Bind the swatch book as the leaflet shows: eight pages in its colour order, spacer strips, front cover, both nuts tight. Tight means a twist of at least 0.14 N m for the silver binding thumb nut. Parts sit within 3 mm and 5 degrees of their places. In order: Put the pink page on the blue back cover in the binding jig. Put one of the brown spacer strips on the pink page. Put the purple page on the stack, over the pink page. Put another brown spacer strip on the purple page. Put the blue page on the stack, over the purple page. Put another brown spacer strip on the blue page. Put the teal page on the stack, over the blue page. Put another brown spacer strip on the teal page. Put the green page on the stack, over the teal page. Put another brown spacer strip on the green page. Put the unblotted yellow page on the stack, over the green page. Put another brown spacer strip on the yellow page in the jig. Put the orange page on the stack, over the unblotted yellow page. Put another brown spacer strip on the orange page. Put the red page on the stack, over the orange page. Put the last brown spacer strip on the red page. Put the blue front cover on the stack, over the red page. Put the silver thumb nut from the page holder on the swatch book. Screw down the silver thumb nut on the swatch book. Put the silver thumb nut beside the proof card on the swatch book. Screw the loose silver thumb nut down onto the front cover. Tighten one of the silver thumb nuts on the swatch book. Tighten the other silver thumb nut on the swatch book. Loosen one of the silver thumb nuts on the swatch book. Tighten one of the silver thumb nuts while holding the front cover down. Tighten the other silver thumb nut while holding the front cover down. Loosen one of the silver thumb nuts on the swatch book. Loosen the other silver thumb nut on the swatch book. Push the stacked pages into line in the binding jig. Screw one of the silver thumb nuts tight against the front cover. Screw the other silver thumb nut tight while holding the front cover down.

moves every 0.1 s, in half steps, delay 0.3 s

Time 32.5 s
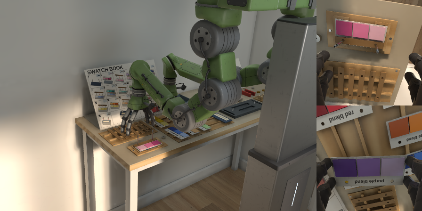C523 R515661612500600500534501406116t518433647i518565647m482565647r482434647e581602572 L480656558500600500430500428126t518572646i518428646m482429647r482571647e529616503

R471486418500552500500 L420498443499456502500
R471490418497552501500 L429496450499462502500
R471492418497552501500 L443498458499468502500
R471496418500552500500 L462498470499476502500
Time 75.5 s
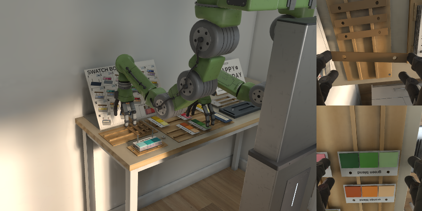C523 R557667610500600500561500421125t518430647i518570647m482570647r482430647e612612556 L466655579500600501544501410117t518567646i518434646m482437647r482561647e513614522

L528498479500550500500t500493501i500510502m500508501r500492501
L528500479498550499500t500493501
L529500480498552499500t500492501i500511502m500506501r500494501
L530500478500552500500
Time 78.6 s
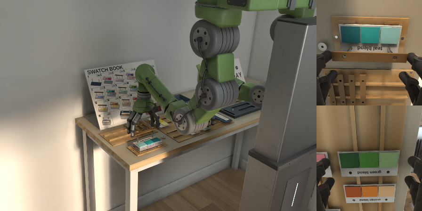C523 R557667610500600500561500421125t518430647i518570647m482570647r482430647e612612556 L487661563500600500421500439118t518567646i518434646m482436647r482562647e531619503

R501520498 L501518498t500492502m500507501r500493501
R500524500 L501526498t500494501i500509501m500502500r500498500
R500524500 L503528499t500495501i500507501m500498499r500502499
R503520499 L503522499t500496500i500506501m500496499r500504499
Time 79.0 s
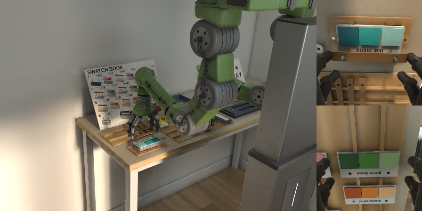C523 R557669609500600500561500421125t518430647i518570647m482570647r482430647e612612556 L487665563500600500421500439116t518566646i518434646m482442648r482557648e532620502

R502514496 L501512498i500505501m500495499r500505499
Lt500498501i500503501m500494499r500506499
R501500498 Lt500498501
Rt500503500i500497500m500497500r500503500 Lt500498501i500502501m500498500r500502500
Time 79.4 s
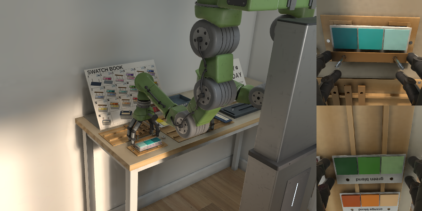C523 R557674610500600500561500421125t518430647i518570647m482570647r482430647e612614556 L487670563500600500421500439116t518566646i518434646m482442648r482557648e532622502

Rt500505500i500495500m500495500r500505500 Lt500499500i500501500m500501500r500498500
Rt500505500m500495500 Lt500500499i500500499m500502501
Rt500504500i500496500m500495500r500505500 Lt500501500i500499500r500499501
Rt500501501i500496502m500495502r500504502 Lt500502499i500498500m500499500r500501500
Rt500505502i500490503m500490503r500510503 Lt500503500i500497500m500498500r500503500
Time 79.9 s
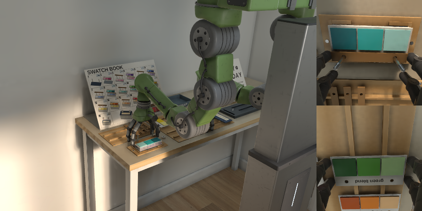C523 R557675609500600500561500421119t518432647i518567647m482567647r482432647e612614556 L487671563500600500421500439118t518567646i518433646m482437647r482561647e532622501

Lt500505500i500495501m500494500r500507500
Ri500492502 Lt500505501i500495501m500492500r500510500
Lt500502501i500499501m500493500
Lt500499501
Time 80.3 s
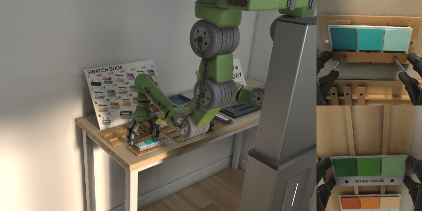C523 R557675609500600500561500421117t518433647i518566647m482566647r482433647e612614556 L487671563500600500421500439122t518569645i518431646m482438647r482561647e532622501

Lm500498499
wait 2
R503486499 L501488498
R501472498 L501474498
R494454494500506500500 L503454499
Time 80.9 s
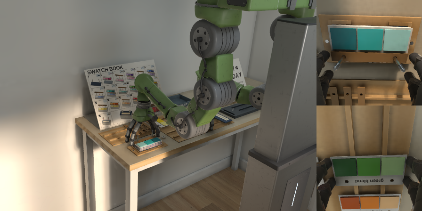C523 R557675609500600500561500421116t518433647i518566647m482566647r482434647e612614556 L487671563500600500421500439126t518572647i518428647m482429647r482571647e532622501

R484444484500514500500 L497442496500498500500
R460452465500528500500 L477442483498488499500
R438470446500542500500 L455450466498474499500
R427478438500550500500 L434472453500464500500
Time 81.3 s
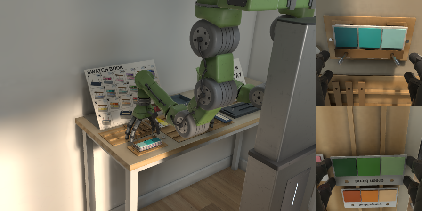C523 R556669609500600500560500420116t518433647i518566647m482566647r482434647e612612556 L487665563500600500421500439126t518572647i518428647m482428646r482571647e532621502

R426480435498552499500 L420492445500458500500
R426480435497552501500 L415498443500454500500
R426480435499554502500 L415498443499454502500
R427482438499554502500 L420498443499456502500
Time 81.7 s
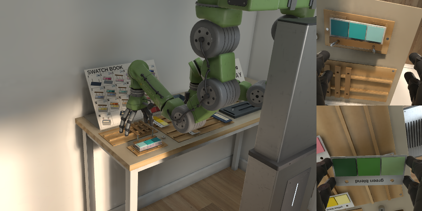C523 R544661599500600501534501406116t518433647i518566647m482566647r482434647e607611556 L478655557500600500432500426126t518572647i518428647m482428646r482571647e528617503

R427484438499552502500 L425498446497456501500
R428486436499552502500 L433498452499462502500
R428490436499552502500 L446498461499470502500
R428494436499552502500 L461498472499478502500
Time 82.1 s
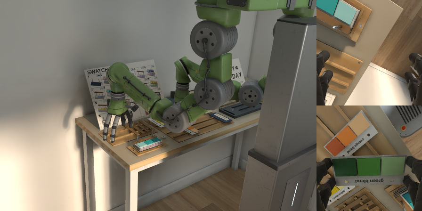C523 R528657585501600501495501400116t518433647i518566647m482566647r482434647e597611557 L459656544500600501461501408126t518572647i518428647m482428646r482571647e520617503

R430498437499552502500 L476498482499486502500
R430498439498552504500 L491498491
R432498440498550504500 L499496497500498500500
R442504448499544502500
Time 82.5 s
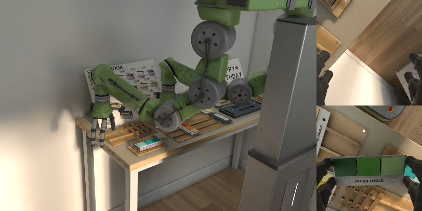C523 R511656571501600501456501410116t518433647i518566647m482566647r482434647e585609555 L447656536500600500484500401126t518572647i518428647m482428646r482571647e513615503

R454512459499536502500
R474520477498520504500
R492522493500508504500 L504498500
R502514501
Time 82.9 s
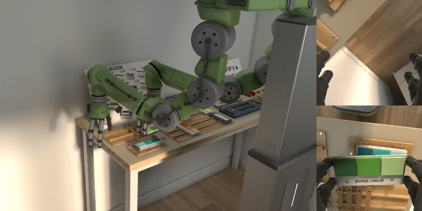C523 R496656558501600500427501432116t518433647i518566647m482566647r482434647e572606551 L445655535500600500487500401126t518572647i518428647m482428646r482571647e512615503

R504504500499500502500
hold
hold
R502506501
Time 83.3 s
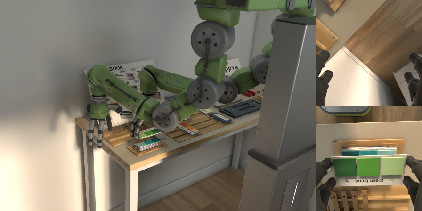C523 R492660555500600500420500440116t518433647i518566647m482566647r482434647e569606550 L445656535500600500487500401126t518572647i518428647m482428646r482571647e512615503

R502512501
R502514501
R504514502
R504514500
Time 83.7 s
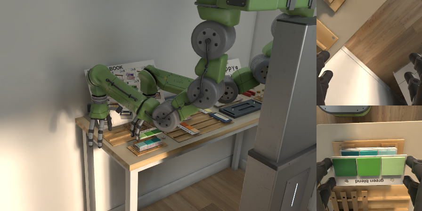C523 R492661555500600500420500439116t518433647i518566647m482566647r482434647e569606550 L445656535500600500487500401126t518572647i518428647m482428646r482571647e512615503

R503514499
R503518499
R503524499
R503520499
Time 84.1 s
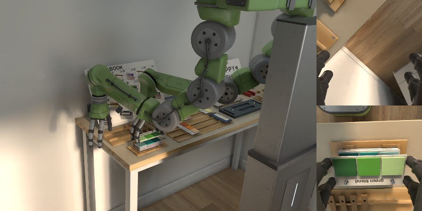C523 R492664556500600500420500439116t518433647i518565647m482565647r482434647e570607550 L445656535500600500487500401126t518572647i518428647m482428646r482571647e512615503

R502514501t500504501i500494501m500494502r500507502 L503498499
R502506501t500501500i500498500m500498500r500502500
Rt500499500i500501500m500501500r500499500
Rt500499500i500501500m500501500r500499500
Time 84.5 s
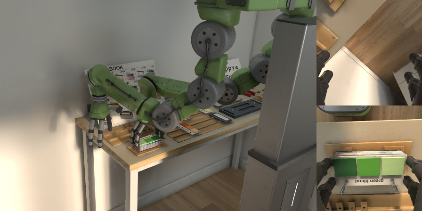C523 R492669555500600500420500440116t518433647i518565647m482565647r482434647e570608550 L445656535500600500487500401126t518572647i518428647m482428646r482571647e512615503

Rt500498500i500502500m500502500r500498500
Rt500498500
Rm500502500
Rt500499500i500501500r500499500
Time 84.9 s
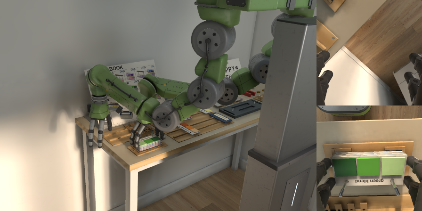C523 R492670556500600500420500439119t518432647i518567647m482567647r482432647e570608550 L445656535500600500487500401126t518572647i518428647m482428646r482571647e512615503

Ri500502500
Rm500501500r500499500
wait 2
R503486499 L508498511499494502500
R503470499 L514498524499488502500
R503448499 L521498541500482500500
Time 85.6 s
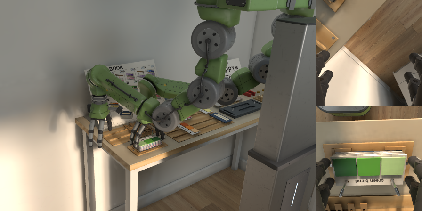C523 R492670556500600500420500439125t518430647i518570647m482570647r482430647e570608550 L445656535500600500487500401126t518572647i518428647m482428646r482571647e512615503

R504436505500496500500 L529498556502476501500
R508444527501480498500 L535496574502468501500
R514464551501462498500 L542498586500462500500
R516482563500452500500 L545498593500460500500
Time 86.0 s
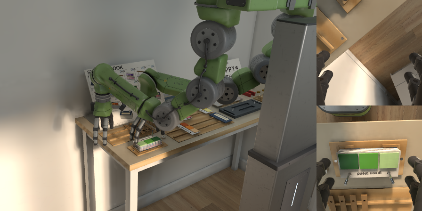C523 R492662556499600500421499439125t518430647i518570647m482571647r482430647e570607550 L448656541500600500498500400126t518572647i518428647m482428646r482571647e512616505

R516494568500448500500 L546498596502458501500
R516498568501446498500e504486527 L544496595502458501500
R517498566501446498500e504484527 L545498593503458499500
R517498566500446500500e504484527 L544502590503460499500
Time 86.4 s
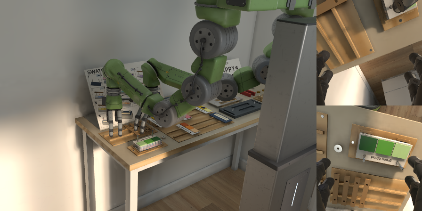C523 R495656567499600500441499419125t518430647i518570647m482571647r482430647e570605554 L457656560500600499526499403126t518572647i518428647m482428646r482571647e513616512

R517500569502446501500e503490529 L542510582502464501500e499496527
R517502569502446501500 L528530554502476501500e505492525
R517504566500446500500 L513550523
R517510566501448498500 L503546504503498499500
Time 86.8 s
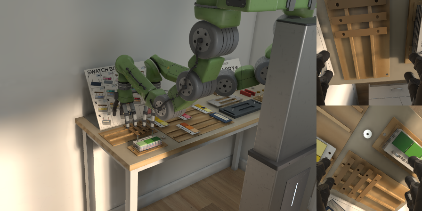C523 R498656582500600499479499402125t518430647i518570647m482571647r482430647e572602560 L466657581500600499554500416126t518572647i518428647m482428646r482571647e513615522

R516518568503448499500 L502534496
R517522566502448501500 L500516496502500501500
R515524565502448501500
R514524558502454501500
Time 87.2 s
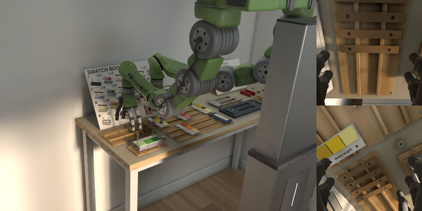C523 R501658597501600500519499402125t518430647i518570647m482571647r482430647e572600566 L468666586500600499561499421126t518572647i518428647m482428646r482571647e514614525

R514522546501462503500 L503498499
R511522531502474501500
R507522517500486500500
R503512506
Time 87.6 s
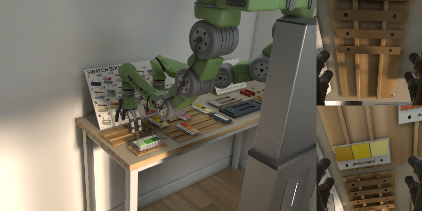C523 R503663610500600500553500415125t518430647i518570647m482571647r482430647e571599573 L468667586500600500561500420126t518572647i518428647m482428646r482571647e515615524

hold
hold
hold
R503500499
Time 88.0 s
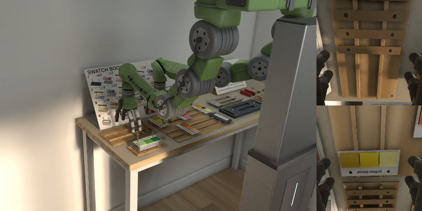C523 R504667614500600499561499421125t518430647i518570647m482571647r482430647e571598576 L468667586500600500561500420126t518572647i518428647m482428646r482571647e515615524

hold
L503506499
L503516499
L503524499
L503526499
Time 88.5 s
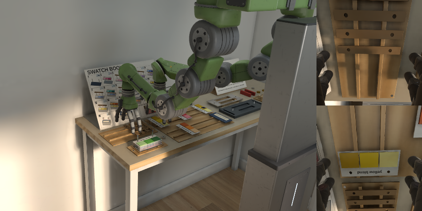C523 R504667614500600500561500421125t518430647i518570647m482571647r482430647e571599575 L468667586500600500561500420126t518572647i518428647m482428646r482571647e515615524

L503522499
L501516498
L501508498
hold
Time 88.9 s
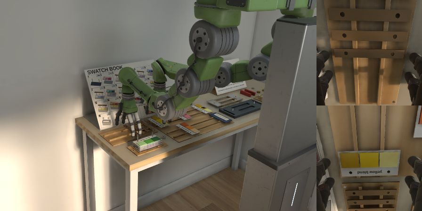C523 R504667614500600500561500421125t518430647i518570647m482571647r482430647e571599575 L468672586500600500561500420126t518572647i518428647m482428646r482571647e515616524

L503498499
Lt500497500i500503500m500503500r500498499
Lt500495500i500505500m500506500r500496499
Lt500495500i500505500
Lt500496500i500505500m500505500r500495500
Lt500497500
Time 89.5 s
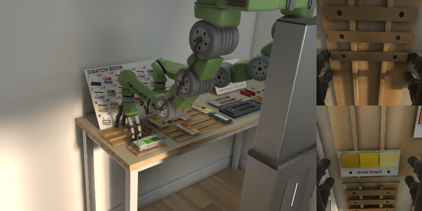C523 R504667614500600500561500421125t518430647i518570647m482571647r482430647e571599575 L468675586500600500561500420126t518571647i518429647m482429646r482571647e515616524

Lt500499501i500505501m500505501r500495501
Lt500496502i500510503m500509502r500491502
Lt500495502m500508502
Lt500492501i500510502m500507501r500492501
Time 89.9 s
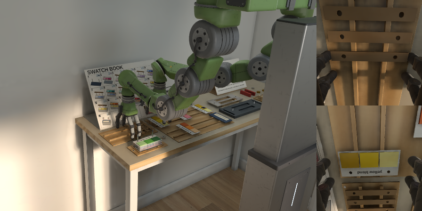C523 R504667614500600500561500421125t518430647i518570647m482571647r482430647e571599575 L468675586500600500561500420118t518567646i518433646m482436647r482564647e515616524

Lt500491501m500504500r500496500
Lt500492501i500510501m500502500
Lt500494501i500510501m500499500r500501500
Lt500496501i500508502m500497500r500503500
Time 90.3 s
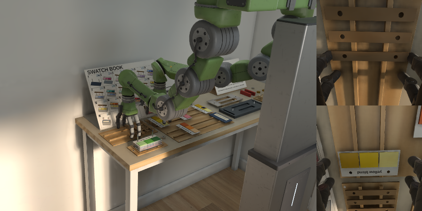C523 R504667614500600500561500421125t518430647i518570647m482571647r482430647e571599575 L468674586500600500561500420116t518567647i518435647m482442648r482558648e515616524

L503498499t500497501i500505501m500495499r500505499
L503488499t500497501i500504501r500505499
L503474499t500498501i500503501m500498500r500502500
L501454498r500501500
L501436498t500498500
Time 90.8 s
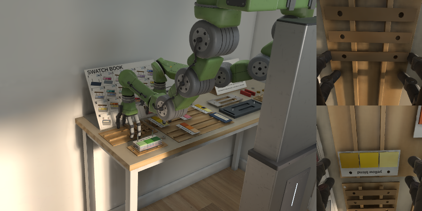C523 R504667614500600500561500421125t518430647i518570647m482571647r482430647e571599575 L468674586500600500561500420117t518567647i518435647m482441648r482559648e515616524

L506426494500508500500
L510428490498520499500t500496501i500506501m500502500r500498501
L516454484498534499500t500495501i500507501m500504500r500496500
L521484477498546499500t500494501i500508501m500505500r500495500
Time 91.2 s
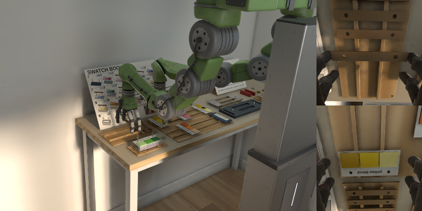C523 R504667614500600500561500421125t518430647i518570647m482571647r482430647e571599575 L468665586500600500560501420118t518567647i518434647m482439648r482562647e515615524

L524498472498552499500i500507501m500503500
L522498471500552500500t500496501i500506501m500499500r500501500
L523498474500550500500t500497501i500505501
L523498474498550499500m500497500r500503500
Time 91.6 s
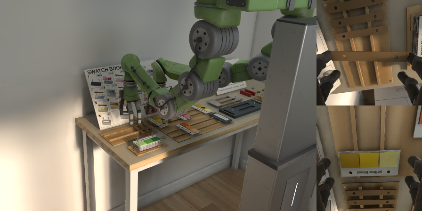C523 R504667614500600500561500421125t518430647i518570647m482571647r482430647e571599575 L471656582500600500540501408116t518567646i518435646m482442648r482558647e516614523

L523500474498550499500t500497501i500504501r500502500
L523500474500552500500i500503501r500502500
L523498474500552500500m500498500
L521498473497550501500t500498500m500498499r500502499
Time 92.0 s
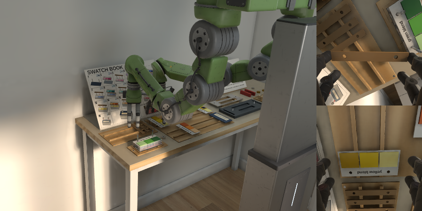C523 R504667614500600500561500421125t518430647i518570647m482571647r482430647e571598575 L476655577500600501502501400117t518567646i518435646m482442648r482559647e520616517

L521500473497550501500
L523500474500550500500
L523500474500550500500
L522500476498548499500
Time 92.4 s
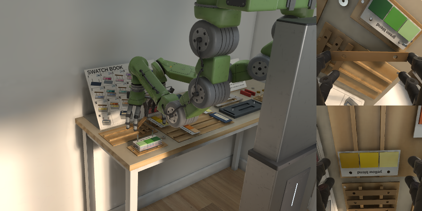C523 R504667614500600500561500421125t518430647i518570647m482571647r482430647e571598576 L480655571500600500464500407117t518567647i518434646m482440648r482561647e525617512

L520504479498542499500
L516512484500534500500
L510518490500520500500
L505522496
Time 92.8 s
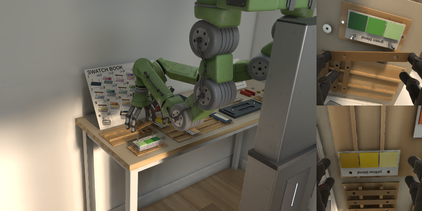C523 R504667614500600500561500421125t518430647i518570647m482571647r482430647e571598576 L485656566500600500432500427118t518567646i518434646m482439647r482562647e529617506

L501514498500502500500
Li500503501
hold
L503498499
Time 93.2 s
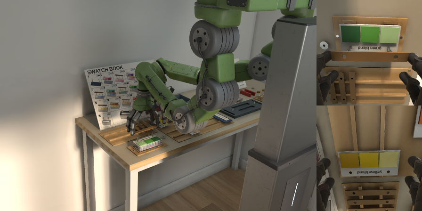C523 R504667614500600500561500421125t518430647i518570647m482571647r482430647e571598576 L487659563500600500421500439118t518567646i518434646m482439647r482562647e531618503

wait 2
L503508499
L502516501
L502518501
L503516499
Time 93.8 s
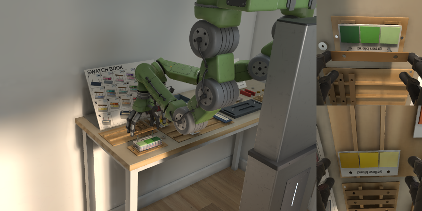C523 R504667614500600500561500421125t518430647i518570647m482571647r482430647e571598576 L487660563500600500420500439118t518567646i518434646m482439647r482562647e531618503

R503506499 L503514499
R504516497 L503512499
R503524499 L501518498
R503526499 L503522499
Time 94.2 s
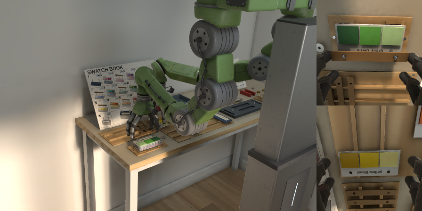C523 R504667614500600500561500421125t518430647i518570647m482571647r482430647e571598576 L487664563500600500420500439118t518567646i518434646m482439647r482562647e531620503

R503522499 L501520498
R503516499 L501512498
R501508498 L503504499
L503500499
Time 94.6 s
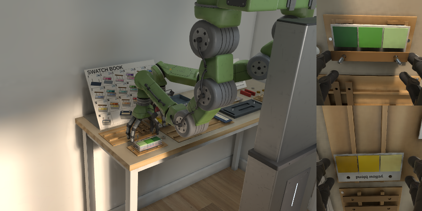C523 R504672614500600500561499421125t518430647i518570647m482571647r482430647e571599576 L487668563500600500420500439118t518567646i518434646m482439647r482562647e532621502

hold
Rt500503500i500498500m500497500r500503500 L503500499500502500500i500502500
Rt500505500i500495500m500495500r500505500 Lt500499500i500501500
Rr500505500 Lt500501500i500499500
